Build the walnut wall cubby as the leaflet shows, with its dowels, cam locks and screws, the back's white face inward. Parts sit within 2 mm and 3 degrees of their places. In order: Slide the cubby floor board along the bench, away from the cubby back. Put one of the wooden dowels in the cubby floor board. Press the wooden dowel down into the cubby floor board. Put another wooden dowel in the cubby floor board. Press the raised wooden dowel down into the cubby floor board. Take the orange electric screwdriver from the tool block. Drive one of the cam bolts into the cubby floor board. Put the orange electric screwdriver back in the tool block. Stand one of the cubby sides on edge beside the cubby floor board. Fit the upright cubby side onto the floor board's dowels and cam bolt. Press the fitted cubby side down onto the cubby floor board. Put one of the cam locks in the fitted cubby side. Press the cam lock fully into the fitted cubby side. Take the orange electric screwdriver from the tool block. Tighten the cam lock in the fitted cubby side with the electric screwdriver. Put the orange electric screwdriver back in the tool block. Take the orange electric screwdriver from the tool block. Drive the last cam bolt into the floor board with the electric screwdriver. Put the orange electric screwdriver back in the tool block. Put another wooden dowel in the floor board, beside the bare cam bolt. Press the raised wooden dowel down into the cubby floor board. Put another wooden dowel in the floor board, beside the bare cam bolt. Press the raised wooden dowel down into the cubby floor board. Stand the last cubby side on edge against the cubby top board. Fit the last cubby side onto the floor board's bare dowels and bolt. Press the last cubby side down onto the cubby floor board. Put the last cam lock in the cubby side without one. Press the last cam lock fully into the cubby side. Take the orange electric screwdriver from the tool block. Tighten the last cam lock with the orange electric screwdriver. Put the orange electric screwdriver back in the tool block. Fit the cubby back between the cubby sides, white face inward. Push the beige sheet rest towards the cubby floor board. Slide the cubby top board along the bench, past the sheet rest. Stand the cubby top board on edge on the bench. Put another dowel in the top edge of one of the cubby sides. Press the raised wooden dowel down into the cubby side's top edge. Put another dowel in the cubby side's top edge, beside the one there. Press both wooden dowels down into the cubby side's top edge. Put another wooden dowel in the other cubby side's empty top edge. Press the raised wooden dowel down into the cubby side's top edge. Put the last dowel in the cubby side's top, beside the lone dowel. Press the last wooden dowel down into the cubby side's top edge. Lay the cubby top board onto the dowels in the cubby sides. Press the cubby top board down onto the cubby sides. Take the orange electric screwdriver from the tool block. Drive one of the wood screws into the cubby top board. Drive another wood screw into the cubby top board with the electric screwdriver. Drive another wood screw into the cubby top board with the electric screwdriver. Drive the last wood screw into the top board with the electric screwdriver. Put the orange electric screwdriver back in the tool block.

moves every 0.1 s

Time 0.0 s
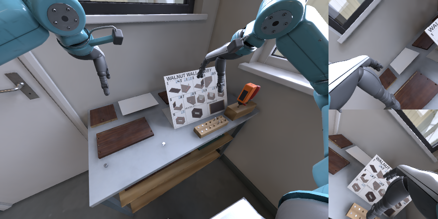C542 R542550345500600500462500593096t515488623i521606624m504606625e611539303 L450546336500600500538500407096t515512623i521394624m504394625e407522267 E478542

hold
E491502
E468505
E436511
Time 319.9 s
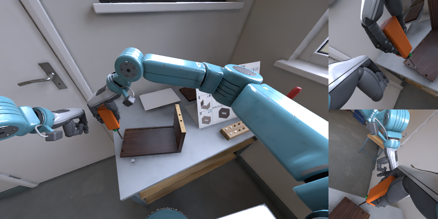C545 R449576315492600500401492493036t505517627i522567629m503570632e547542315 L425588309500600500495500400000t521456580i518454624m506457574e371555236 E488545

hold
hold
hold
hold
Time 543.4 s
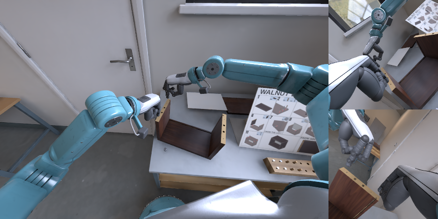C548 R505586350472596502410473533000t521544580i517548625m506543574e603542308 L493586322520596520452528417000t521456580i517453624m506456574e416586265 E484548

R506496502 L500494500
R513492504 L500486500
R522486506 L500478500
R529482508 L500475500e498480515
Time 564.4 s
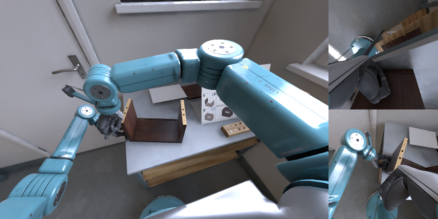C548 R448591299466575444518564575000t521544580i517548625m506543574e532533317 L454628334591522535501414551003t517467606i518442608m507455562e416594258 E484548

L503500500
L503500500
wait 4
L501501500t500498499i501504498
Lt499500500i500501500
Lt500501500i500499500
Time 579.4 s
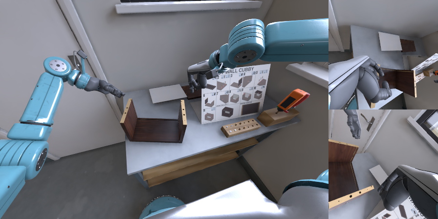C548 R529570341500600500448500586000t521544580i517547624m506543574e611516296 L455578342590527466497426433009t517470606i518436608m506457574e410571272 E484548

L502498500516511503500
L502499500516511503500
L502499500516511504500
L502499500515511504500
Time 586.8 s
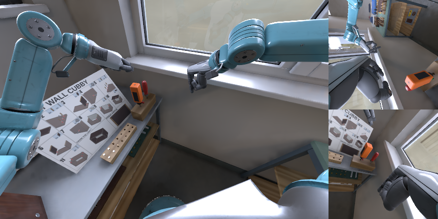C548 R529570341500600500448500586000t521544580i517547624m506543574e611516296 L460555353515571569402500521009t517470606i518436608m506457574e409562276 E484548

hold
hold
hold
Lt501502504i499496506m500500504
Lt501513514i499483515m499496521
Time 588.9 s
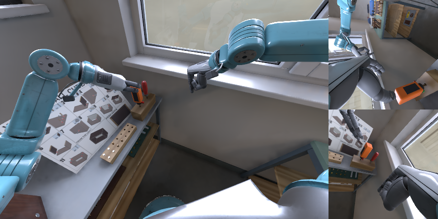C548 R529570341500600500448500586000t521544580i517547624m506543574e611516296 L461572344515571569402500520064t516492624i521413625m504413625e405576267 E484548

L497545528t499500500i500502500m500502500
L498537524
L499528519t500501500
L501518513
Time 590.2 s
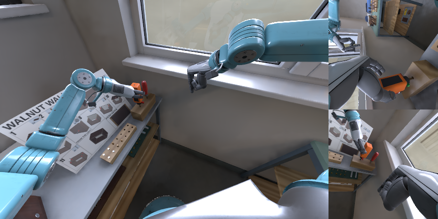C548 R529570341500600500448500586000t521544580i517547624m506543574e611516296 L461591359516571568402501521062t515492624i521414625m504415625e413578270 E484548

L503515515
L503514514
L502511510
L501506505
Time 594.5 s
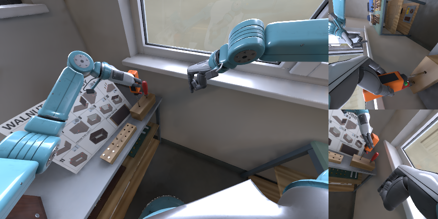C548 R529570340500600500448500586000t521544580i517547624m506543574e611516296 L462579365516571568402502521037t514484627i521432629m503432631e416570276 E484548

L500490500
L500496500
hold
hold
hold
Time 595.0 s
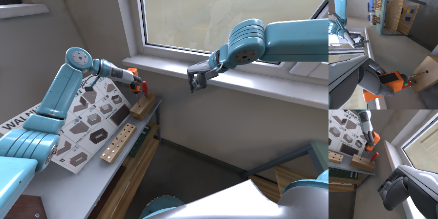C548 R529570340500600500448500586000t521544580i517547624m506543574e611516296 L462577365516571568402502521037t514484627i521432629m503432631e416568277 E484548

L497492495
L494482490
L490471485
L487463481
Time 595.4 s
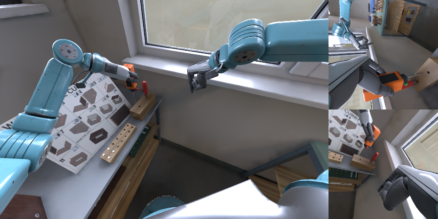C548 R529570340500600500448500586000t521544580i517547624m506543574e611516296 L460569360516571568402502521037t514484627i521432629m503432631e413567276 E484548

L486458478
L486457477
L485456477
L485456477
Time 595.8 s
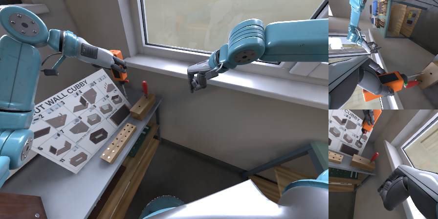C548 R529570340500600500448500586000t521544580i517547624m506543574e611516296 L453551350516571568402502521037t514484627i521432629m503432631e406561275 E484548

L486457478
L487461480
L490470485
L493480490
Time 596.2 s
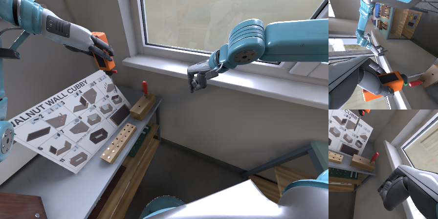C548 R529570341500600500448500586000t521544580i517547624m506543574e611516296 L449537343516571568402502521037t514484627i521432629m503432631e402553275 E484548

L497490495
hold
L500499500
hold
B500501501
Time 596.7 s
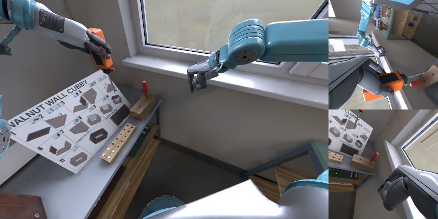C548 R529570340500600500448500586000t521544580i517547624m506543574e611516296 L448535342516571568402502521037t514484627i521432629m503432631e402552274 E484548

B498504509
B494511523
B489520538
B485527552
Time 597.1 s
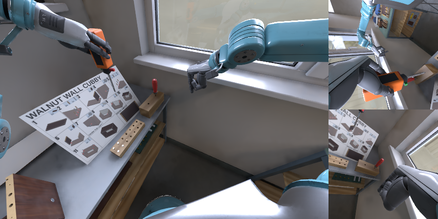C548 R529570340500600500448500586000t521544580i517547624m506543574e614516295 L448535342516572568402502521037t514483627i521432629m503432631e404552277 E484548

B481531562
B479533568
B479534570
B481533568
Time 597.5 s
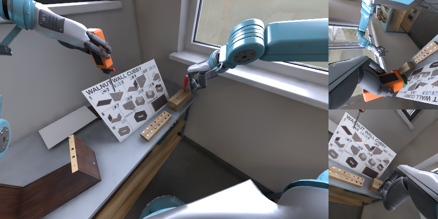C548 R529570341500600500448500586000t521544580i517547624m506543574e615516295 L448535342516571568402502521037t514484627i521432629m503432631e405552279 E484548

B483530561
B485525550
B489518537
B494511522
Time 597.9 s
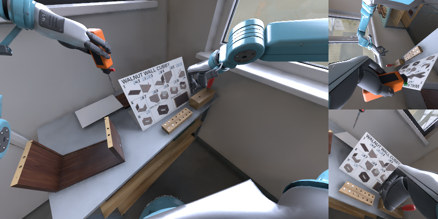C548 R529570341500600500448500586000t521544580i517547624m506543574e613516296 L448535342516571568402502521037t514484627i521432629m503432631e403552276 E484548

B498505510
B500507512
B500515526
B498525543
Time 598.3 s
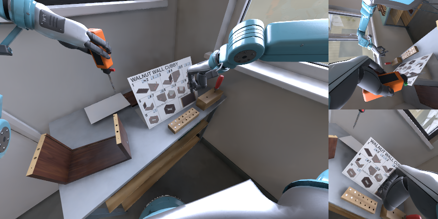C548 R529570340499600500448500586000t521544580i517547624m506543574e610516295 L448535342516572568402501521037t514483627i521432629m503432631e400552274 E484548

B497532556
B496538565
B496540569
B495540569
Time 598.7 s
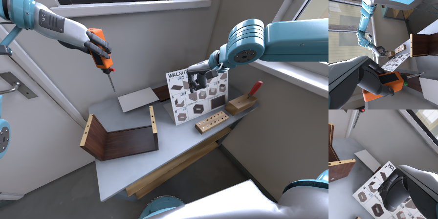C548 R529570340500600500448500586000t521544580i517547624m506543574e615516294 L448535342516571568402502521037t514484627i521432629m503432631e405552278 E484548

B496538566
B496534558
B497527547
B498518533
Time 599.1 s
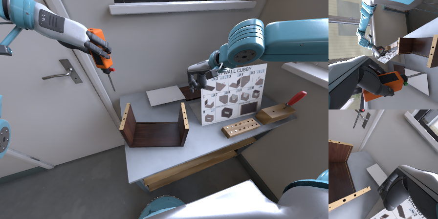C548 R529570341500600500448500586000t521544580i517547624m506543574e614516295 L448535342516571568402502521037t514484627i521432629m503432631e404552276 E484548

B500509517
hold
hold
hold
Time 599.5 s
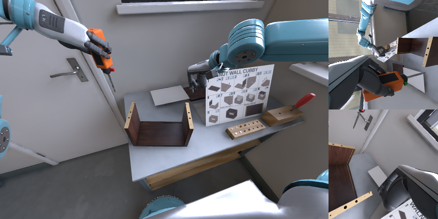C548 R529570340500600500448500586000t521544580i517547624m506543574e611516296 L448535342516571568402502521037t514484627i521432629m503432631e401552274 E484548

hold
hold
hold
hold
R496504502498503501500 L495506502499499497500
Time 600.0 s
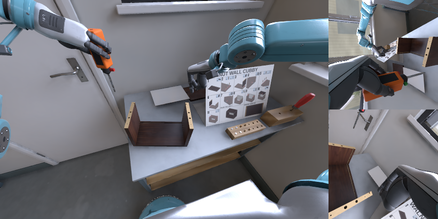C548 R529570340500600500448500586000t521544580i517547624m506543574e611516296 L448535342516571568402502521037t514484627i521432629m503432631e401552274 E484548

R490510505497506502500 L488513505498497493500
R484517509495510504500 L480523510496495489500
R479521510493513505500 L475529512495494486500
R475525510492515506500 L474533512495494484500
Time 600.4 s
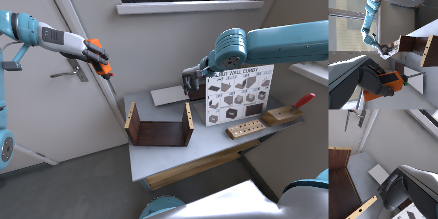C548 R523577343495600493460504592000t521544580i517547624m506543574e604515302 L441544346523572566403517515037t514484627i521432629m503432631e399560271 E484548

R473528509491516506500 L474534511495493484500
R471530507491516506500e470505522 L475535508494493484500
R470531504492515507500e468509521 L476534505494493484500
R469533501492515507500e468513520 L479533501494493484500
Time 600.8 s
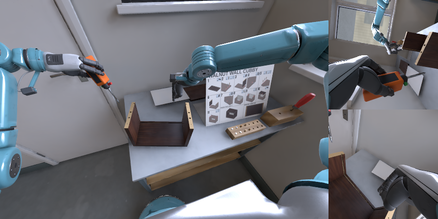C548 R510589346483597482481514597000t521544580i517547624m506543574e591518311 L431559349534571562409541503037t514484627i521432629m503432631e399571265 E484548

R468533499492516507500 L482533498494492484500
R467534496492515507500 L484533495494493483500
R466534494491515508500 L484533493494493483500
R466534491491515508500 L484533493495493484500
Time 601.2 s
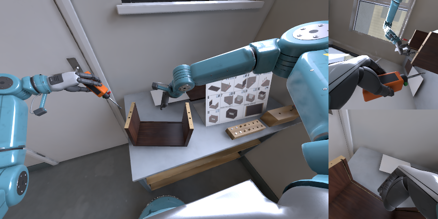C548 R497601345471593476498525597000t521544580i517547624m506543574e578526319 L425571348543567561420559491037t514484627i521432629m503432631e399582257 E484548

R467534488491515507500e469524510 L484533493495493484500
R467533485491515507500e471524507 L485533493494493483500
R467533483491515508500e472527505 L485533493494493483500
R469531482491514507500e474528503 L486534491494493484500
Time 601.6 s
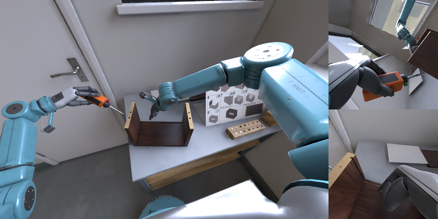C548 R481617338454584471518540590000t521544580i517547624m506543574e565537322 L418587345554559560441577477037t513484627i521432629m503432631e402591250 E484548

R472529481492512506500e476527501 L487536489494493484500
R477523483495508504500 L489536486494493484500
R483518486497504502500 L492537482494493484500
R489512491 L495539478494493483500
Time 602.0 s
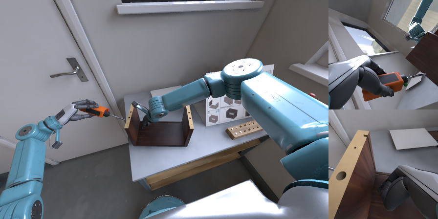C548 R471626331446579471526549583000t521544580i517547624m506543574e556547322 L414600340560552561461585466037t513484627i521432629m503432631e407599242 E484548

R494507494 L496540476494493483500
R498503497 L498539475494494484500
L500536475495494486500
L508527481496495489500
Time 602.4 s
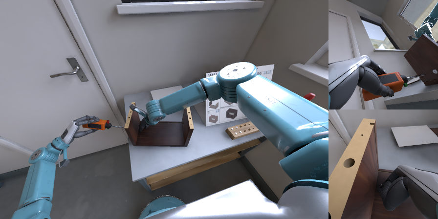C548 R469629329445578470526550583000t521544580i517547624m506543574e554548321 L412616330565542564486589456037t512484627i520433629m503432631e414606232 E484548

L515516489498497493500
L515506495
L511502498
hold
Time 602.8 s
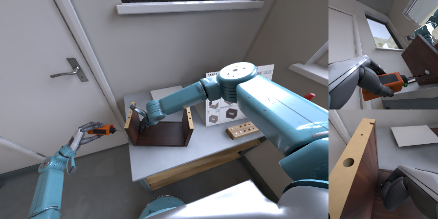C548 R469629329445578470526550583000t521544580i517547624m506543574e554548321 L418623326566538565495588453037t512484627i520433629m503433631e419609228 E484548

L502499500
hold
hold
hold
R498502498 L500500500500500498500
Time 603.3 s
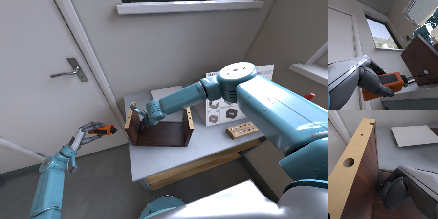C548 R469629329445578470526550583000t521544580i517547624m506543574e554548321 L418622326566538565495588453037t512484627i520433629m503433631e420609228 E484548

R497505496 L501500501500501497500
R497507496 L501500501500501497500
R498507498501501501500 L501500501500501497500
R499506499 L502500501
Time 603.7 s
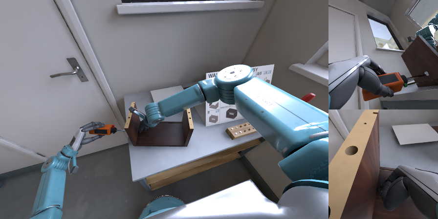C548 R467631328445578471526549583000t521544580i518546624m506543574e553550321 L419623326568535564498588453037t512484627i520433629m503433631e420609229 E484548

R500506499500500500500 L503499501500500499500
hold
Ri499503501
hold
Ri499504501
Ri499505502
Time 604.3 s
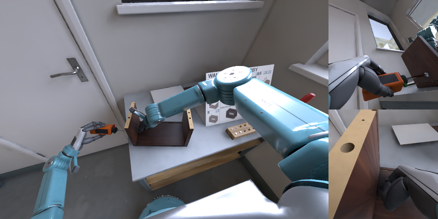C548 R467632328444578471526549583000t521544580i518544623m506543574e553551321 L419623326568535564499588453037t512484627i520433629m503433631e420609230 E484548

Ri499507502
Ri499508503
R500504498i499506502
Ri499506502
Ri499507502 L501499500
L502499501
hold
Ri498508503
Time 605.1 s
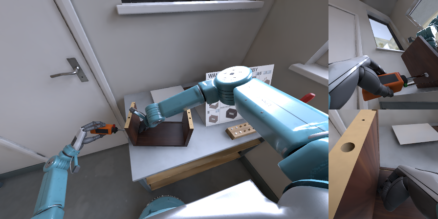C548 R467632328444578471526549583000t521544580i518544623m506543574e553551321 L420623326568535564499588453037t512484627i520433629m503432631e421609230 E484548

Ri498509503
Ri498510503
Ri498512503
Ri497513504
hold
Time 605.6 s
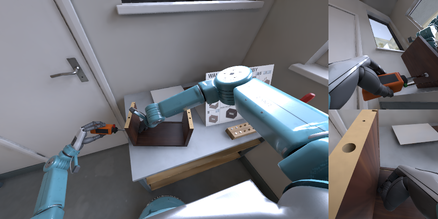C548 R467632328444578471526549583000t521544580i518545623m506543574e553551321 L420623326568535564499588453037t512484627i520433629m503432631e421609230 E484548

hold
Ri497514504 L501500501
Ri497515504 L501501501
hold
Ri497513504
Ri497514504
Ri497513504
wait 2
Ri497514504 L501500501
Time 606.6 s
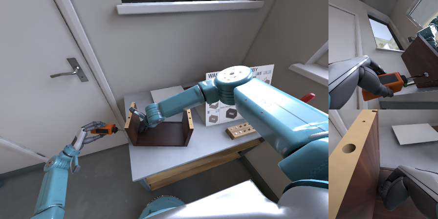C548 R467632328444578471526549583000t521544580i518545623m506543574e553551321 L420623327568535564499588453037t511484627i520433629m503432631e421609230 E484548

L501500502
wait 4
Ri497514504
hold
Ri497515504
Ri497516504
hold
L501500500
